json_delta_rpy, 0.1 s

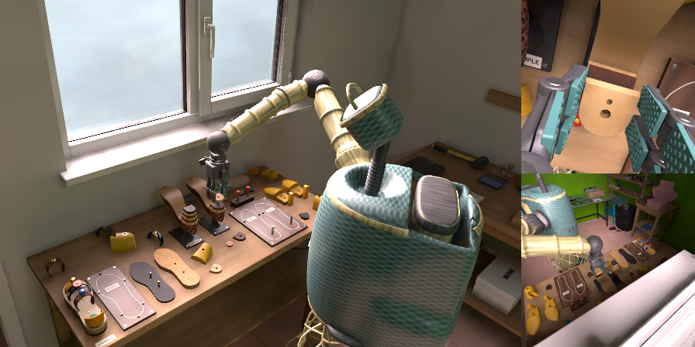R 632 -228 171, 0 0 -100, -49 -87 0, 47. Base. Camera 54 1133 1151, 24 -83 -51, -94 -32 7

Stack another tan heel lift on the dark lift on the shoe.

{"arm": {"position": {"x": 0.9, "y": 0.0, "z": -1.9}, "grip": 0.33}}
